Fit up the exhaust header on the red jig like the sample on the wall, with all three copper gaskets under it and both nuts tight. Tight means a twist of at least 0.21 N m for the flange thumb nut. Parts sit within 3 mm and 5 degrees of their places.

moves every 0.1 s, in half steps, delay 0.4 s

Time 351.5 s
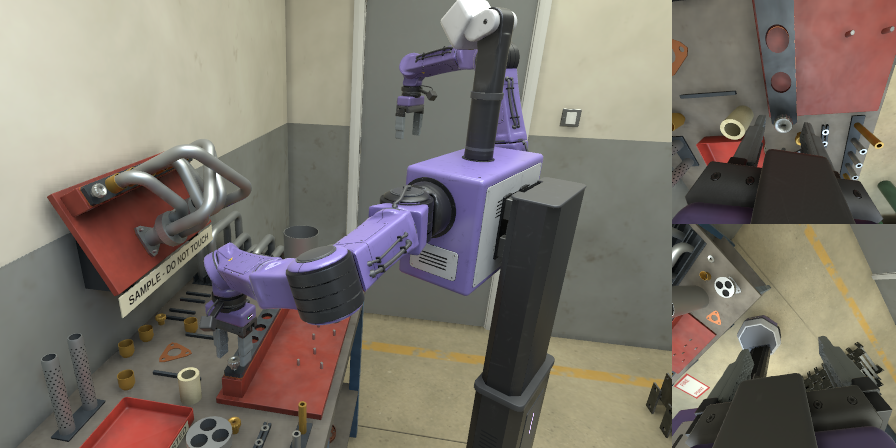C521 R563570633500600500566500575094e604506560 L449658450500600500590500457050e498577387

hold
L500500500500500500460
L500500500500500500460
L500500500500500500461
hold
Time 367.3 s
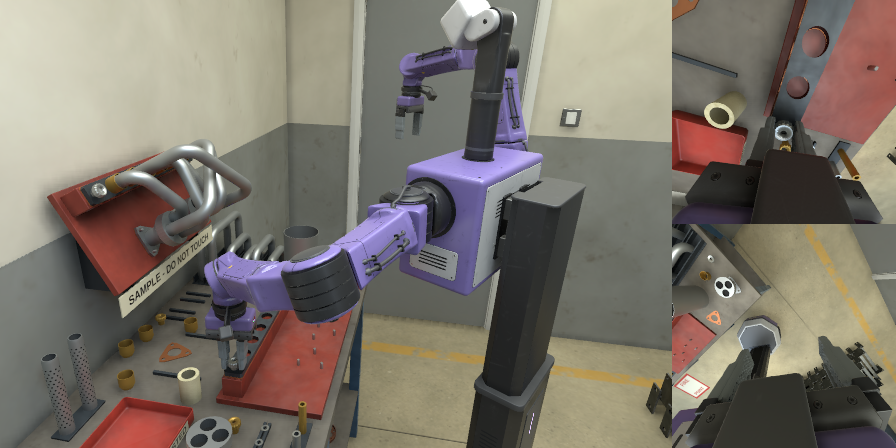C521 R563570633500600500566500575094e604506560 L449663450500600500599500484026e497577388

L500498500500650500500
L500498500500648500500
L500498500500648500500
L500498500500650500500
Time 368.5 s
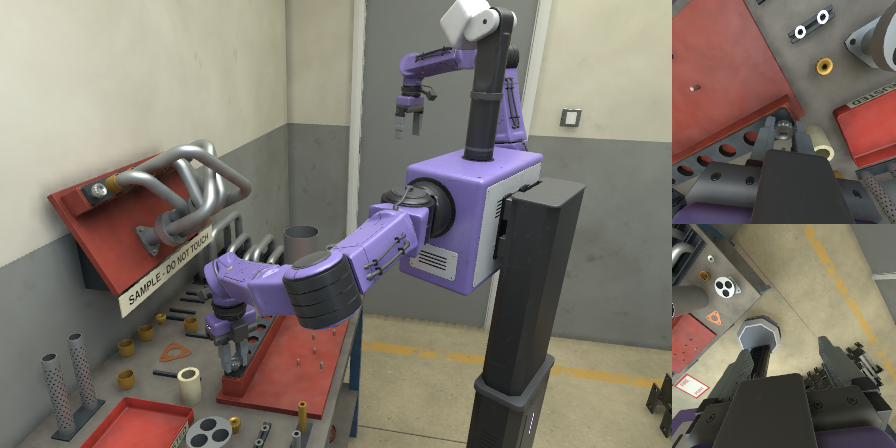C521 R563570633500600500566500575094e604506560 L449663450500600500418500442026e497579388

L500498500500500500515
L500498500500500500512
hold
L500502500
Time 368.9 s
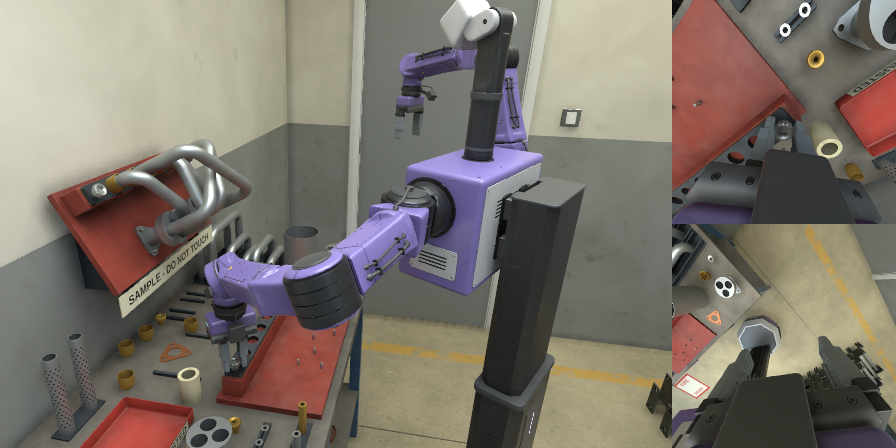C521 R563570633500600500566500575094e604506560 L449663450500600500412500452026e497579388

L500502500500492500500
L500502500500456500500
L500500500500412500500
L500500500500376500500
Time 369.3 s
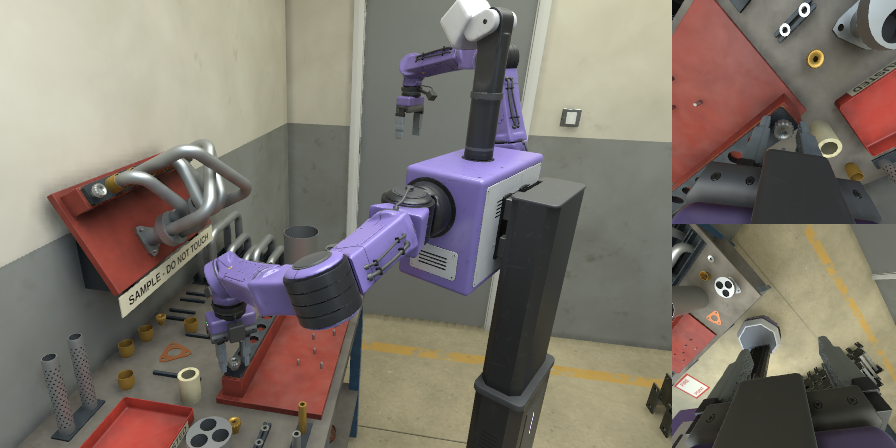C521 R563570633500600500566500575094e604506560 L449662450500600500412500452038e497579388

L500500500500360500500
L500500500500354500500
L500500500500352500500
L500498500500350500500
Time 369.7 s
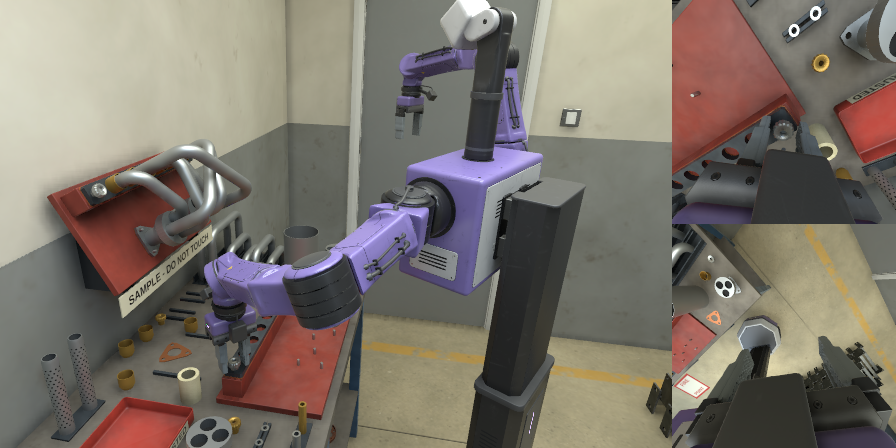C521 R563570633500600500566500575094e604506560 L449663450500600500422500437038e497579388

L500498500498350499500e495492502
L500498500498350499500
L502500501498350499500
L502500501500352500500
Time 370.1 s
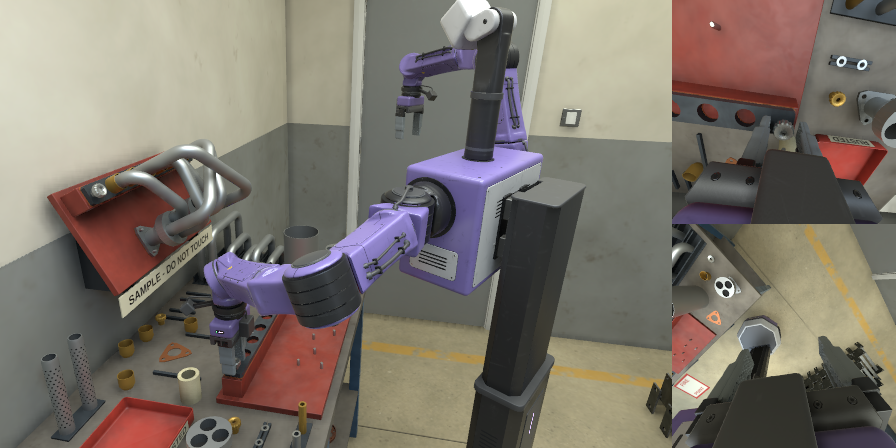C521 R563570633500600500566500575094e604506560 L448663450500600500488500401038e497579388

L502500501500352500500
L500500500500352500500
L500500500500350500500
L500500500500350500500
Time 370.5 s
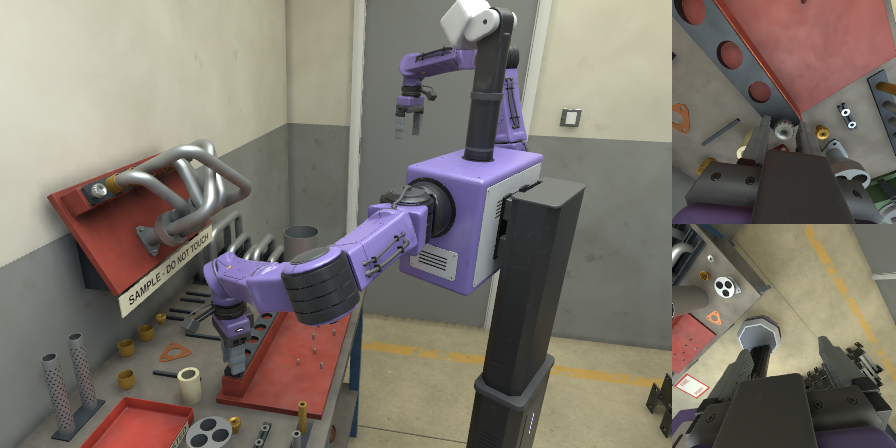C521 R563570633500600500566500575094e604506560 L448663450500600500564500423038e496578388

L500500500500350500500
L500500500500350500500
L500500500500350500500
L500500500500350500500
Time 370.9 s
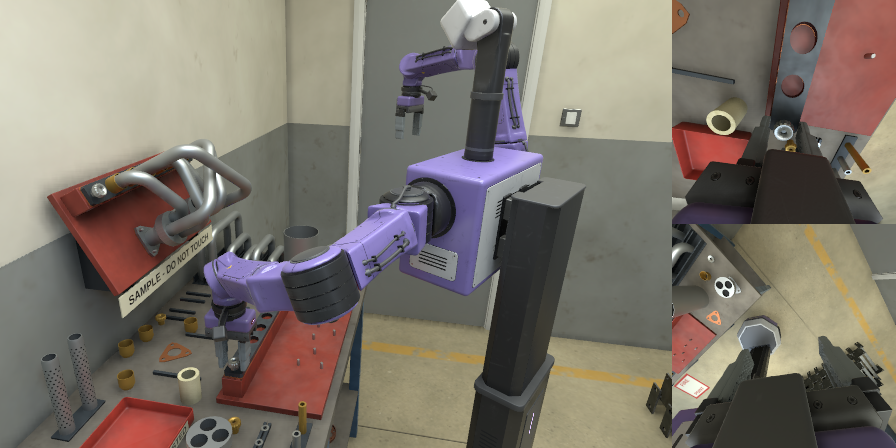C521 R563570633500600500566500575094e604506560 L449663450500600500600500492038e496577388

L500500500500350500500
L500500500500352500500
L500500500500352500500
L500500500500352500500
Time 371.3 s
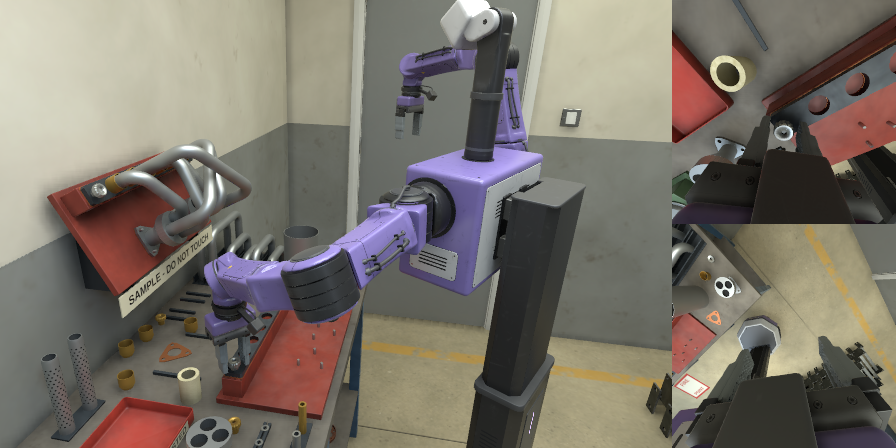C521 R563570633500600500566500575094e604506560 L449663450500600500574500567038e496577388

L500500500500350500500
L500500500500350500500e496492500
L500500500500350500500
L500498500500350500500
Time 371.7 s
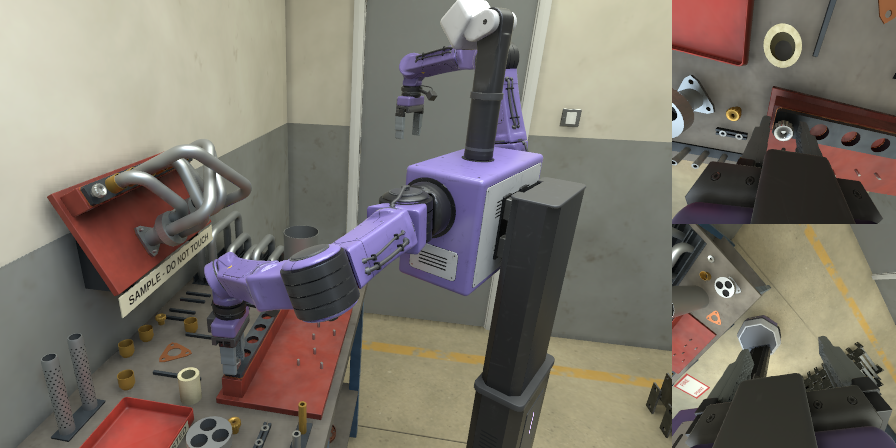C521 R563570633500600500566500575094e604506560 L448663450500600500503500600038e496577388

L500500500500358500500
L500500500500396500500
L500500500500440500500
hold
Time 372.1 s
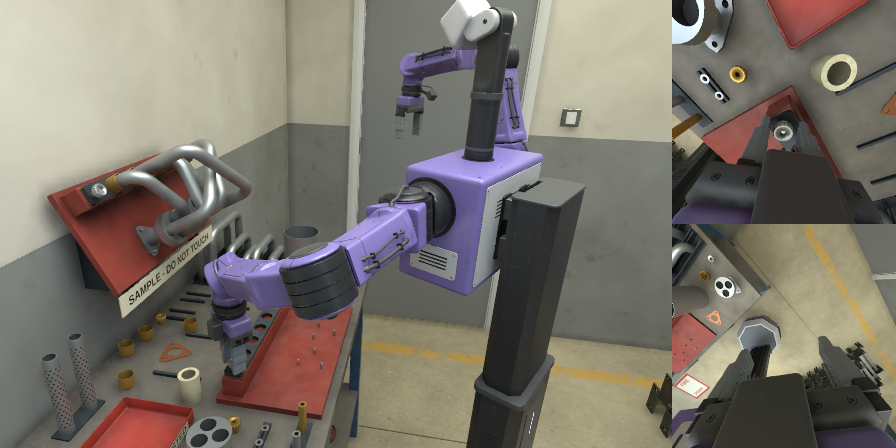C521 R563570633500600500566500575094e604506560 L448663450500600500430500571038e496576388

L502498501500490500476
L502500501
hold
hold
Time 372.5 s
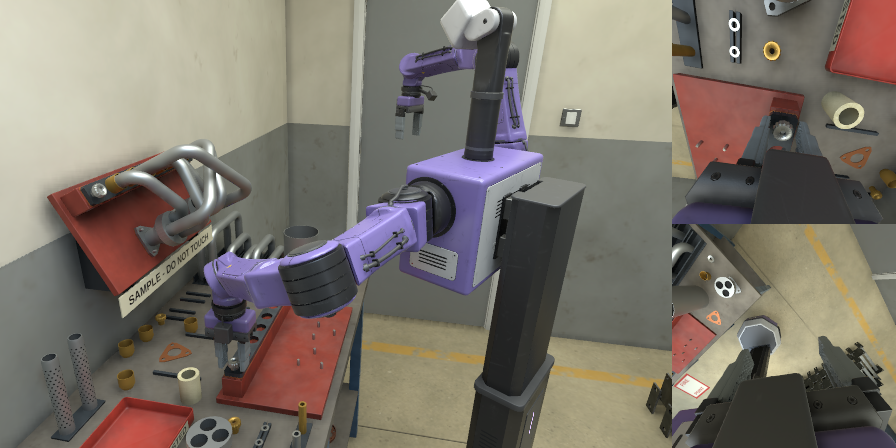C521 R563570633500600500566500575094e604506560 L448663450500600500402500520038e496576389

L500500500502508501500
L500500500502546501500
L500500500502590501500
L500500500500624500500
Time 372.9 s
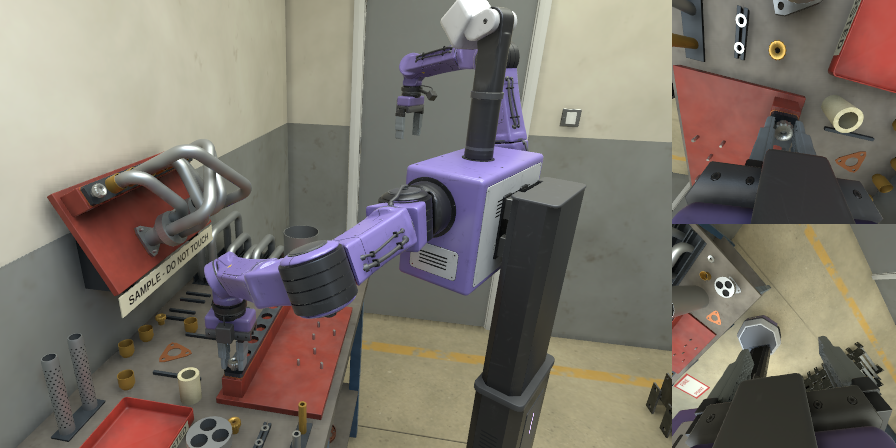C521 R563570633500600500566500575094e604506560 L449663450500600500401500512026e496576389

L500500500500640500500
L500500500500646500500
L500500500502648501500
L500500500502648501500
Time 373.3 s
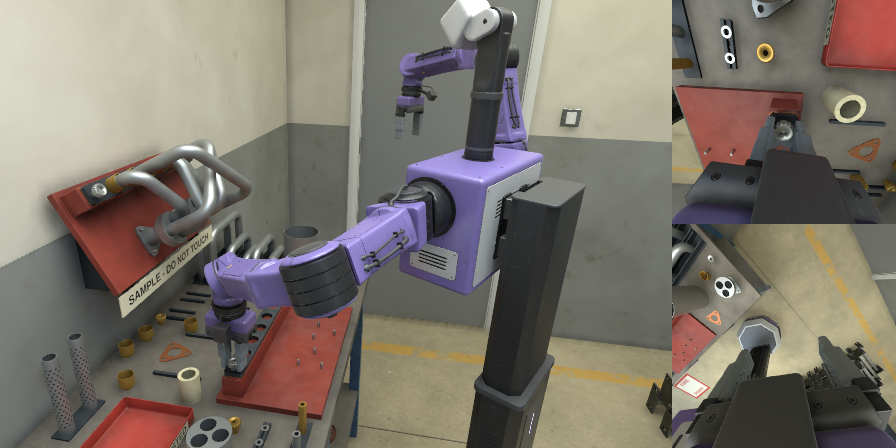C521 R563570633500600500566500575094e604506560 L449663450500600500408500539026e496576388

L500500500502650501500
L500500500500650500500
L500500500500650500500
L500500500500650500500
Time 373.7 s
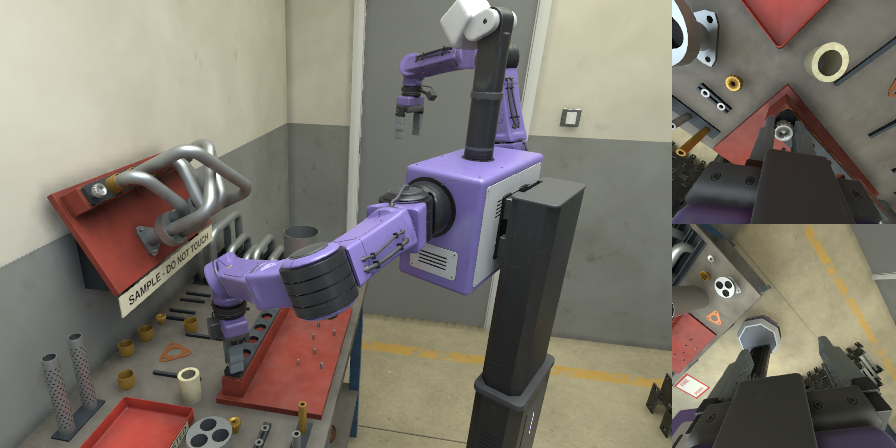C521 R563570633500600500566500575094e604506560 L449663450500600500462500593026e496576388

L500500500500650500500
L500500500500650500500
L500500500500648500500
L500500500500648500500e496494500
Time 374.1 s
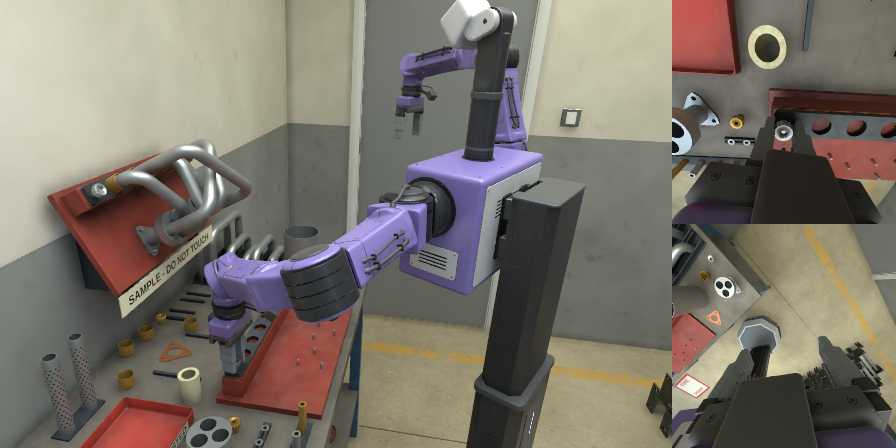C521 R563570633500600500566500575094e604506560 L449663450500600500541500591026e496577388

L500498500500650500500
L500498500500650500500
L500498500500650500500
L500498500500650500500
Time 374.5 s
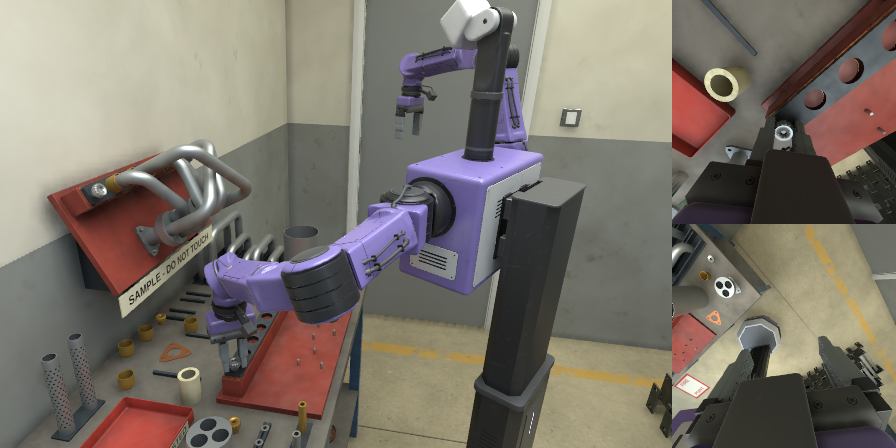C521 R563570633500600500566500575094e604506560 L449663450500600500594500534026e496577388

L500498500500650500500
L498498499500650500500
L498498499500650500500
L498498499500650500500
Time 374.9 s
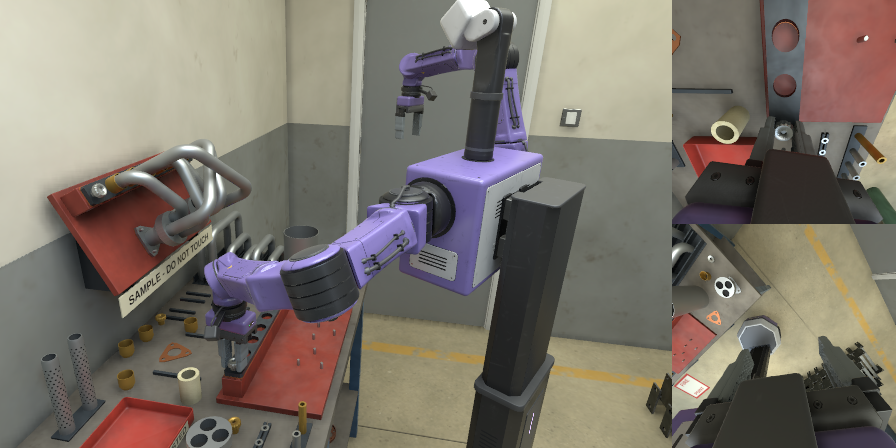C521 R563570633500600500566500575094e604506560 L449663450500600500590500455026e496577388

L498498499500650500500
L498498499500648500500
L498498499500648500500
L498498499500650500500
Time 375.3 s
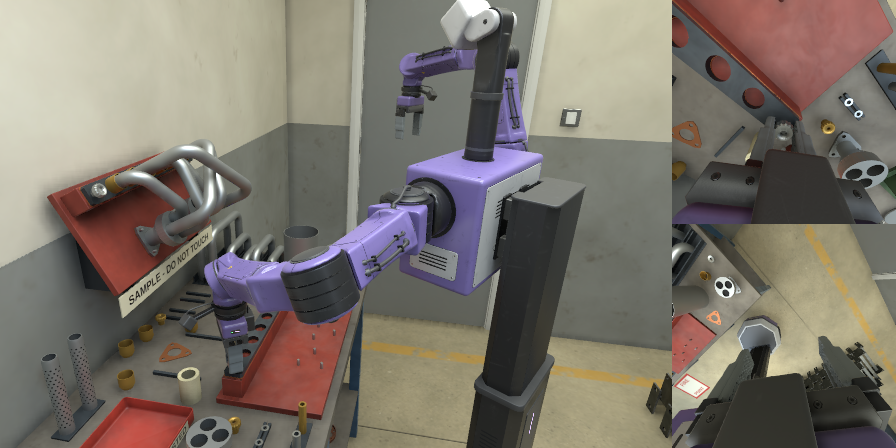C521 R563570633500600500566500575094e604506560 L449663450500600500539500408026e496578388

L498498499500642500500
L498498499500606500500
hold
hold
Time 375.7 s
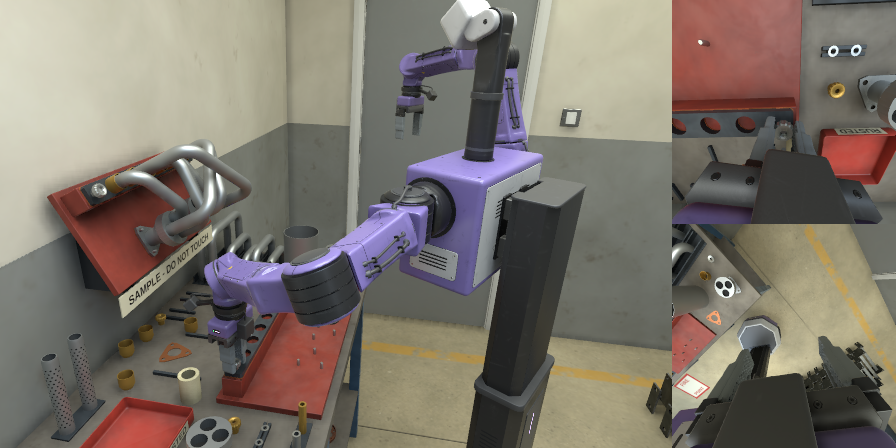C521 R563570633500600500566500575094e604506560 L449663450500600500452500412026e497578388

hold
hold
hold
L500498500500500500515
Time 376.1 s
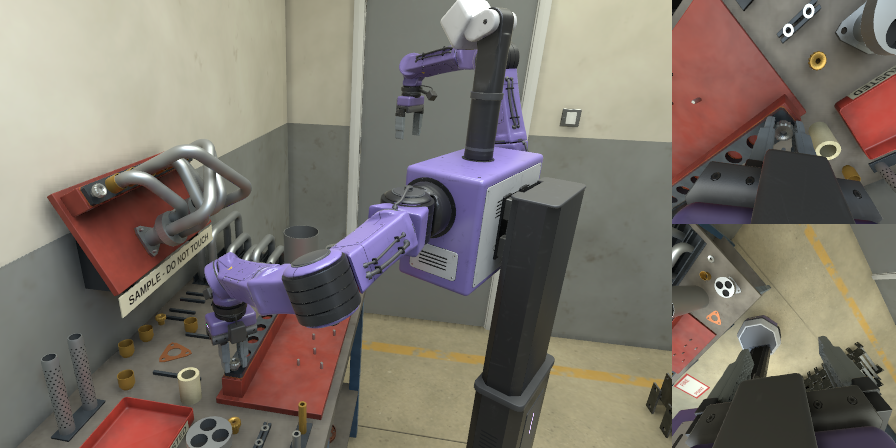C521 R563570633500600500566500575094e604506560 L449663450500600500414500449026e497579388

L500498500500500500511
hold
L500500500
L500502500500492500500
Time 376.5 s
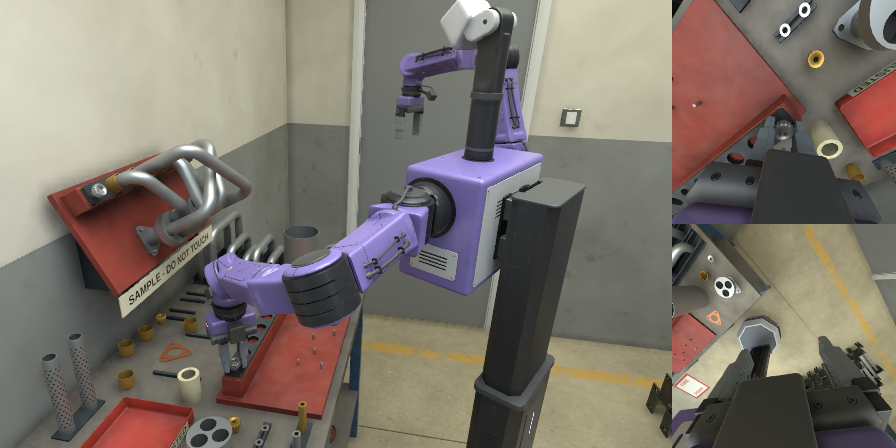C521 R563570633500600500566500575094e604506560 L449663450500600500412500452026e497579388

L500502500500454500500
L500500500500412500500
L500500500500376500500
L500500500500360500500
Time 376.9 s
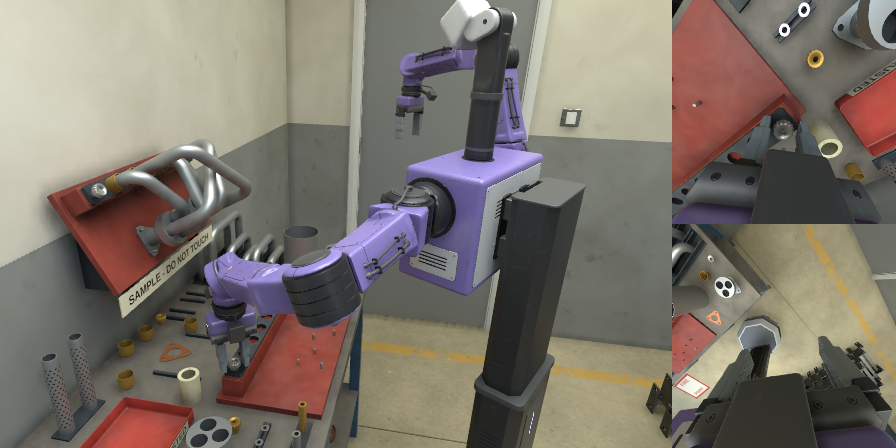C521 R563570633500600500566500575094e604506560 L449663450500600500412500452037e497579388

L502500501500354500500
L502500501500352500500
L502500501500350500500
L500500500500350500500
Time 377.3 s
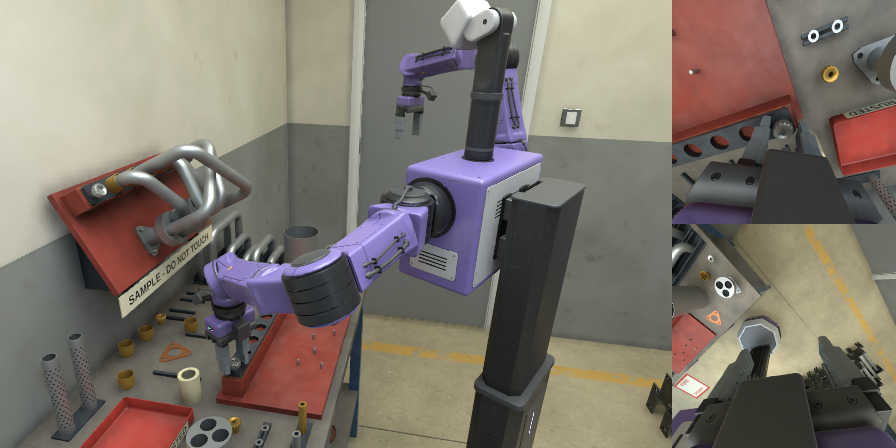C521 R563570633500600500566500575094e604506560 L448663450500600500442500418037e497579388

L500498500500350500500
L500498500500352500500
L500500500500352500500
L500500500500350500500
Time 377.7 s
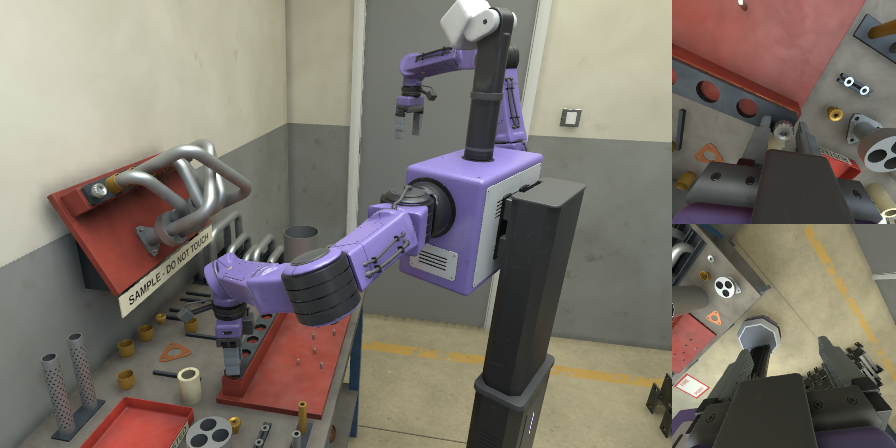C521 R563570633500600500566500575094e604506560 L449663450500600500508500400037e497578388

L500500500500350500500
L500500500500350500500
L500500500500350500500
L500500500501350498500
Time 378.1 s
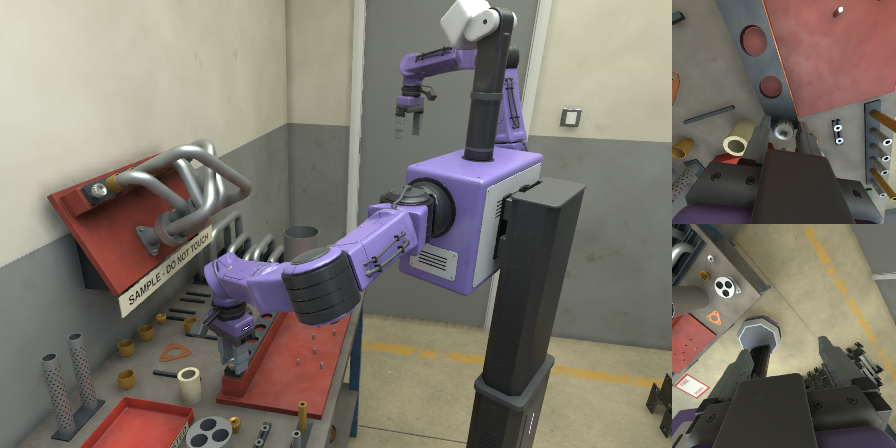C521 R563570633500600500566500575094e604506560 L449663450500600500583500445037e497578388

L500500500501350498500
L500500500501352498500
L500500500500352500500
L500500500500352500500
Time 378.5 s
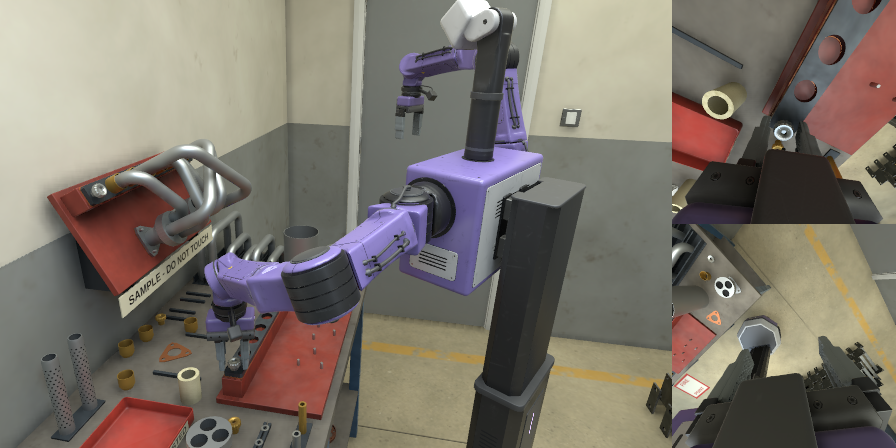C521 R563570633500600500566500575094e604506560 L449663450500600500597500523037e497578388

L500500500500350500500
L500500500500350500500e495492502
L500498500500350500500
L500498500500350500500
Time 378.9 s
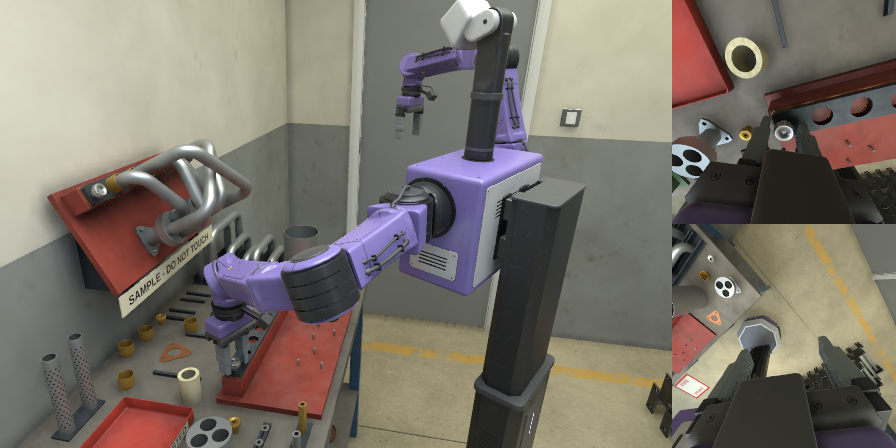C521 R563570633500600500566500575094e604506560 L448663450500600501560499580037e496577388

L502500501500350500500
L502500501500350500500
L500500500500352500500
L500500500500358500500
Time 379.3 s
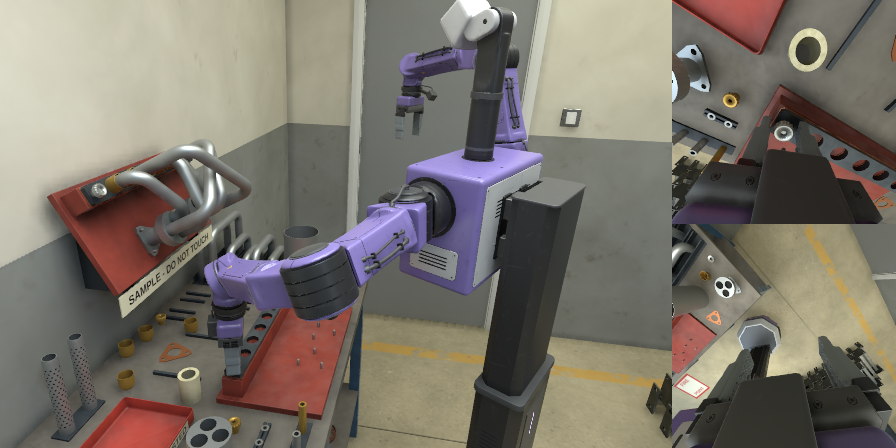C521 R563570633500600500566500575094e604506560 L448663450500600500473500596037e496576388

L500500500500396500500
L500500500500438500500
hold
L500500500500492500476
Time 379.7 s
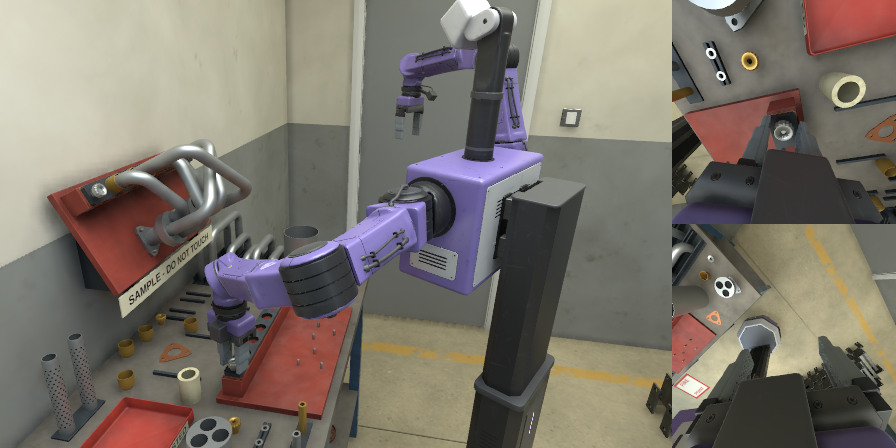C521 R563570633500600500566500575094e604506560 L449663450500600500412500547037e496576388

hold
hold
hold
L500500500502508501500
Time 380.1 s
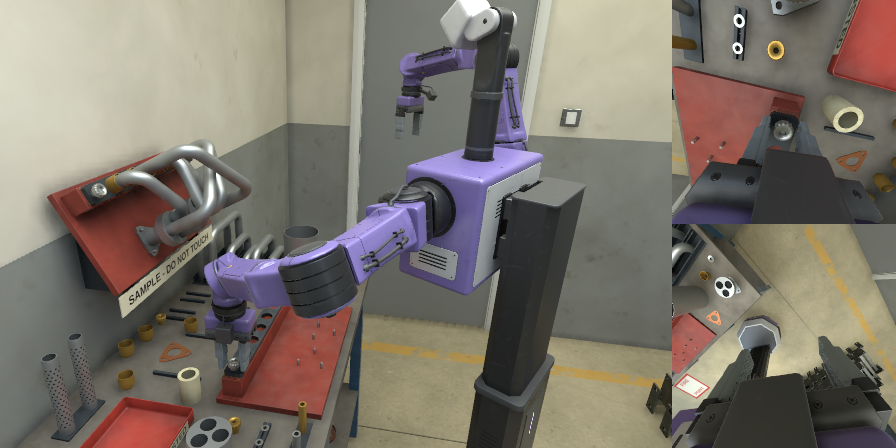C521 R563570633500600500566500575094e604506560 L448663450500600500401500513037e496576389

L500500500502544501500
L500500500500588500500
L500500500500622500500
L500500500500640500500
L500500500500646500500
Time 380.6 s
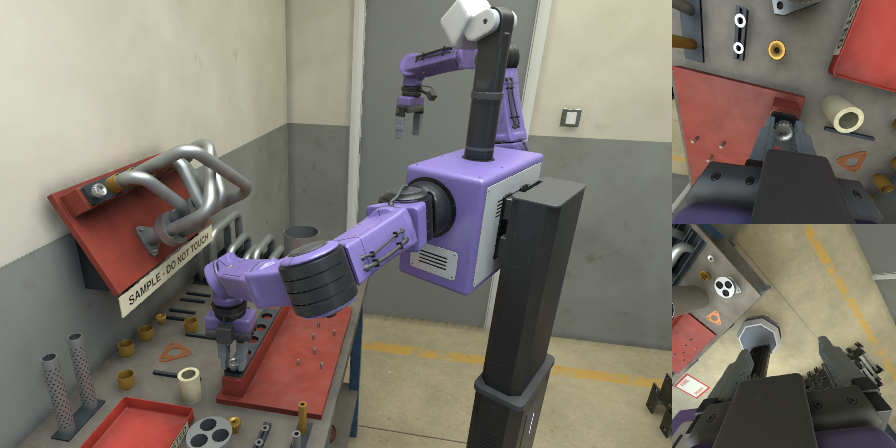C521 R563570633500600500566500575094e604506560 L449663450500600500401500513027e496576389

L500500500500648500500
L500500500500650500500
L500500500500650500500
L500500500500650500500
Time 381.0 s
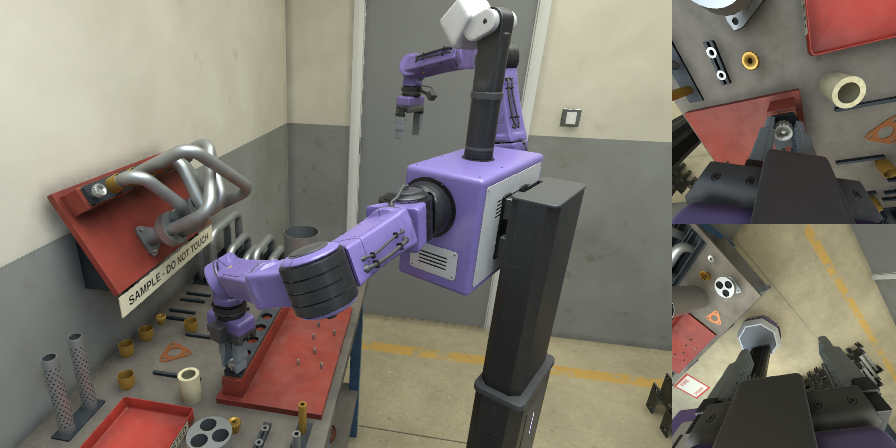C521 R563570633500600500566500575094e604506560 L449663450500600500416500555027e496576388

L500500500500650500500
L500500500500650500500
L500500500500650500500
L500500500500650500500e497498501
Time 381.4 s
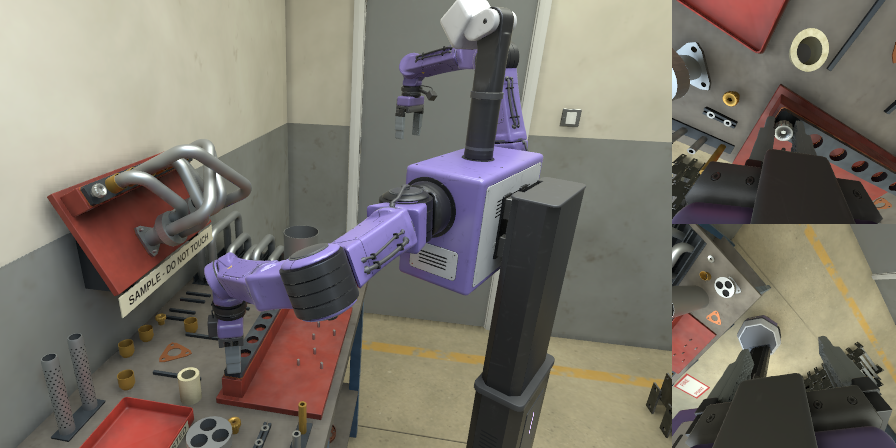C521 R563570633500600500566500575094e604506560 L449663450500600500491500600027e496577388

L500500500500650500500
L500500500500650500500
L500500500500648500500
L500498500500648500500
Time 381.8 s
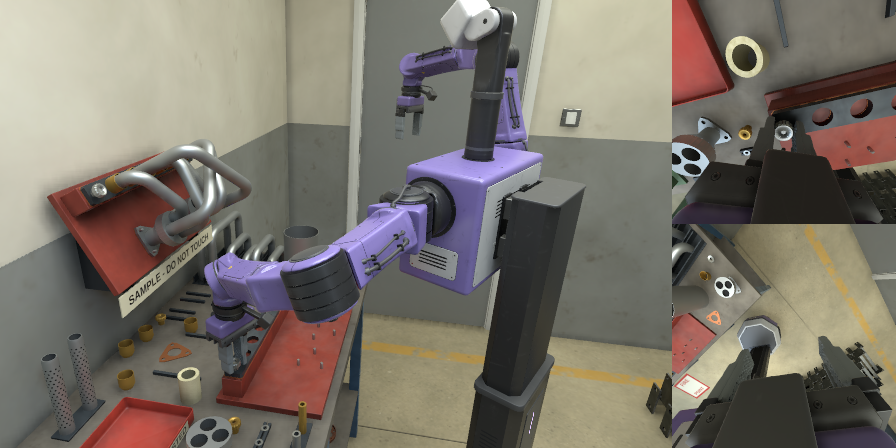C521 R563570633500600500566500575094e604506560 L449663450500600500558500581027e496577388

L500498500500650500500
L500498500500650500500
L498498499500650500500
L498498499500650500500
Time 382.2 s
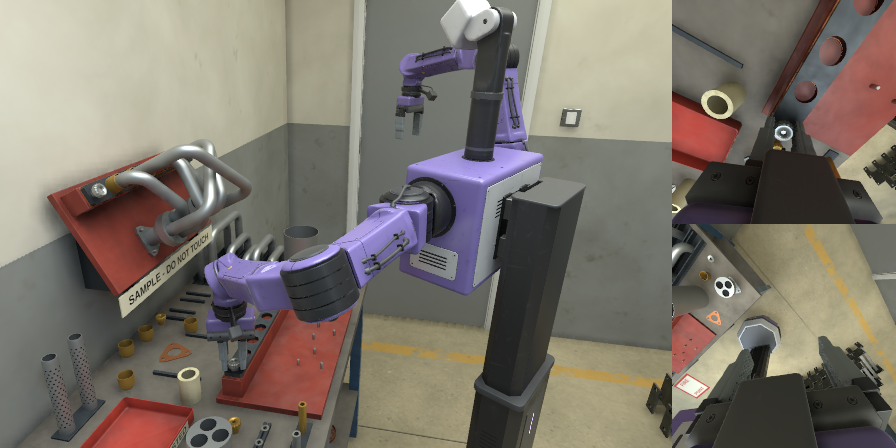C521 R563570633500600500566500575094e604506560 L449663450500600500600500504027e496577388

L498498499500650500500
L498498499500650500500
L498498499500650500500
L498498499500648500500
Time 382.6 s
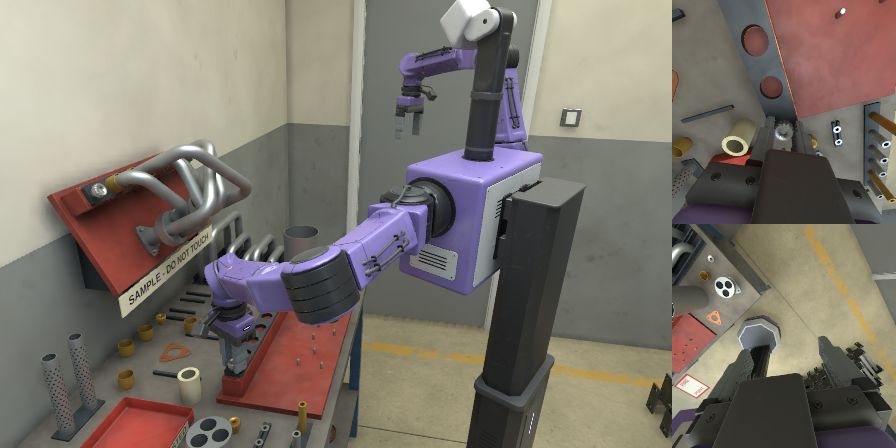C521 R563570633500600500566500575094e604506560 L449663450500600500572500431027e496578388

L498498499500648500500
L498498499500650500500
L498498499499642502500
L498498499499606502500
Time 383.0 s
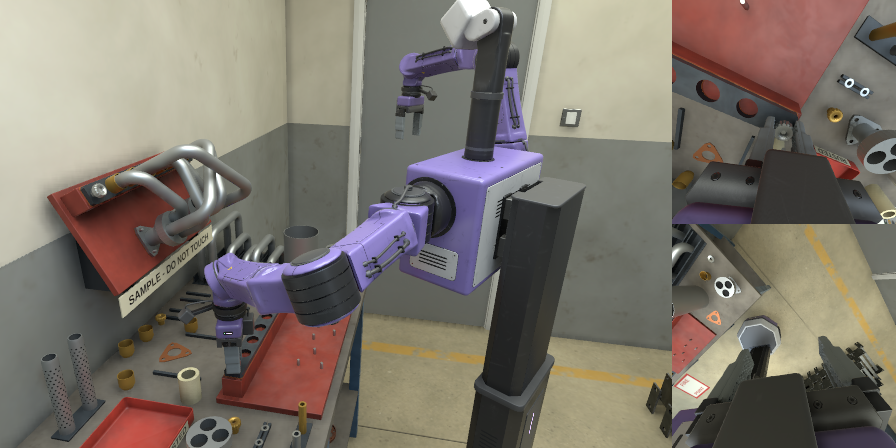C521 R563570633500600500566500575094e604506560 L449663450500600500500500400027e497578388

hold
hold
hold
hold
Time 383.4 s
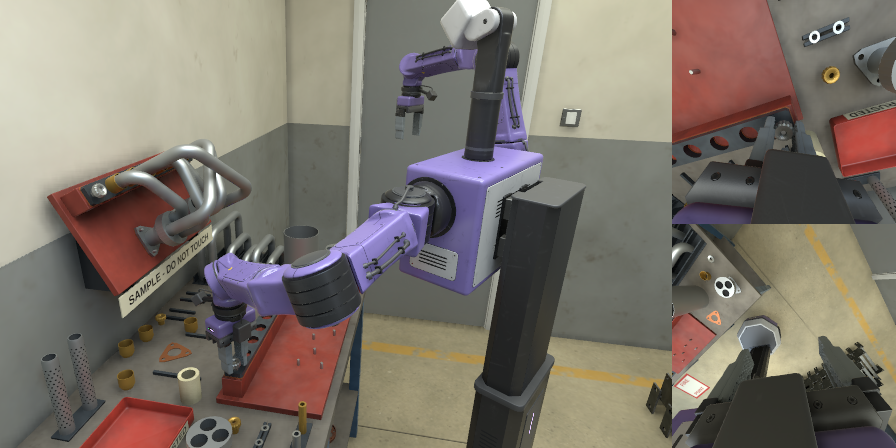C521 R563570633500600500566500575094e604506560 L449663450500600500428500431027e497579388

hold
L499498502500500500514
L499498502500500500511
hold
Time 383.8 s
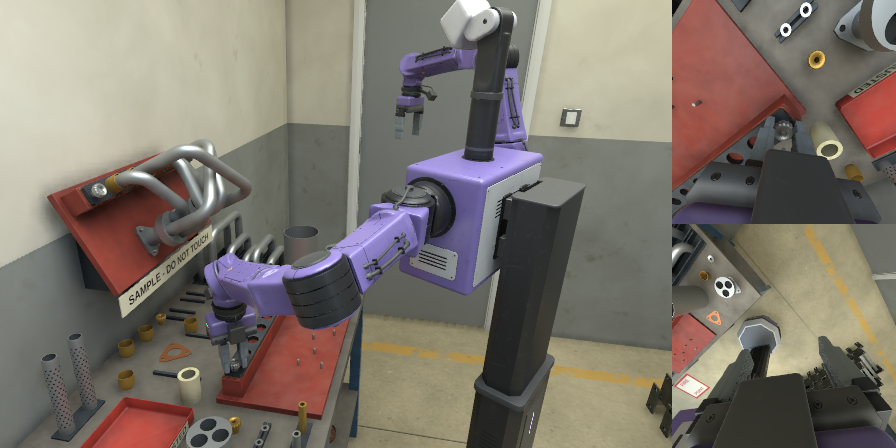C521 R563570633500600500566500575094e604506560 L449663450500600500413500451027e497579388

L500500500
L500500500499494502500
L501500498499456502500
L501500498500414500500
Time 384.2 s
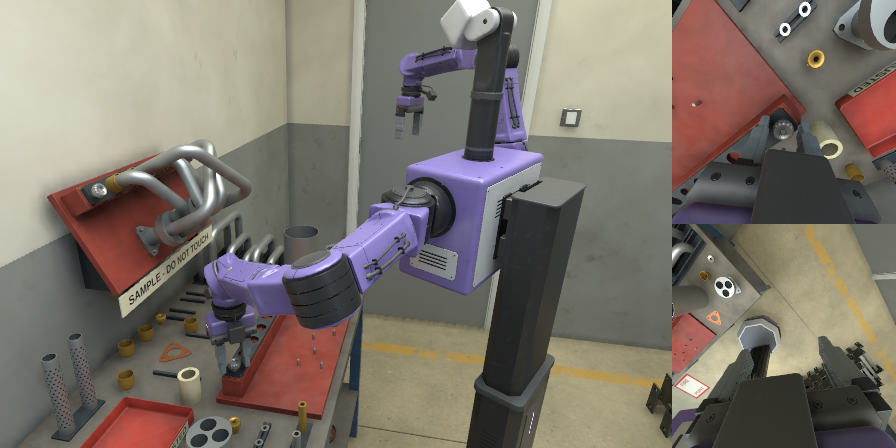C521 R563570633500600500566500575094e604506560 L448663450500600500412500452041e497579388

L500500500500380500500
L500500500500364500500
L502500501500358500500
L502500501500356500500
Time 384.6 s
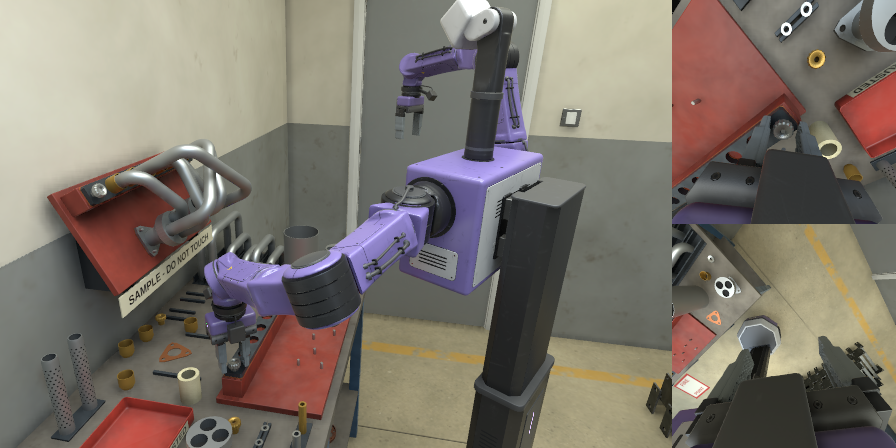C521 R563570633500600500566500575094e604506560 L448663450500600500415500448038e497579388

L502500501500356500500
L500500500500356500500
L500500500500354500500
L500500500500354500500e495490502
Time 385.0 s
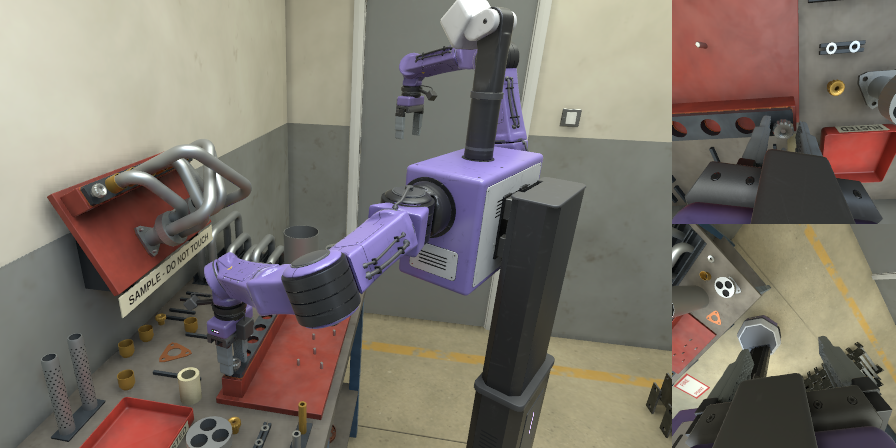C521 R563570633500600500566500575094e604506560 L448663450500600500457500409038e497579388

L500500500500354500500
L500500500500354500500
L500500500500356500500
L500498500500356500500
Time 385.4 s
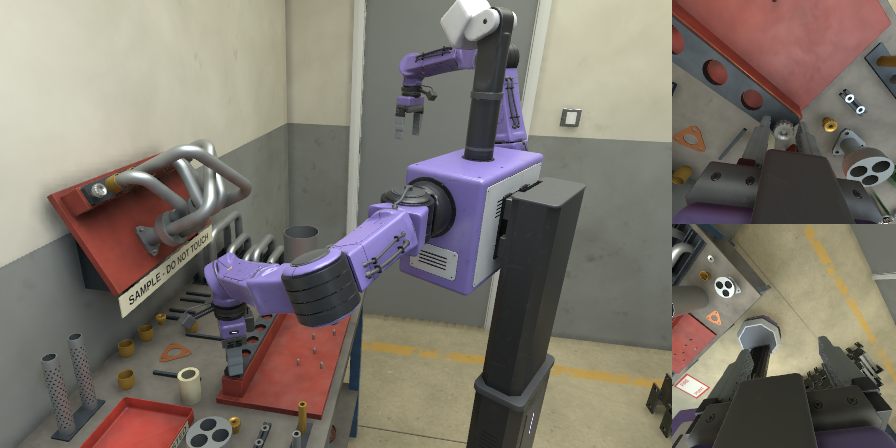C521 R563570633500600500566500575094e604506560 L449663450500600500533500406038e497578388

L500500500500356500500
L500500500500362500500
L500500500500398500500
L500500500500440500500
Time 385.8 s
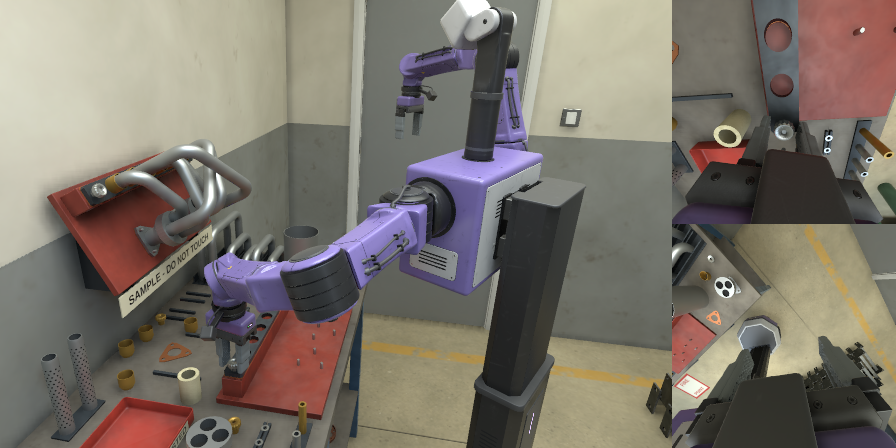C521 R563570633500600500566500575094e604506560 L448663450500600500594500466038e496577388

hold
L502500501500492500476
hold
hold
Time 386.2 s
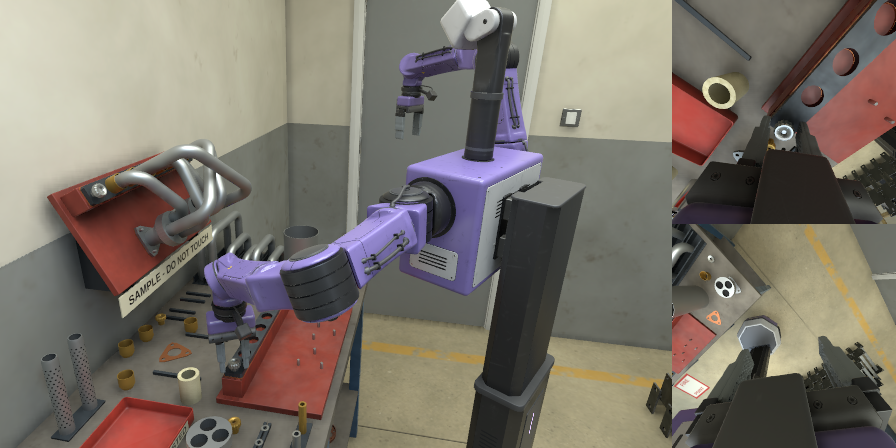C521 R563570633500600500566500575094e604506560 L448663450500600500593500538038e496577388

L500500500
L500500500500502500500
L500500500500516500500
L500500500500530500500
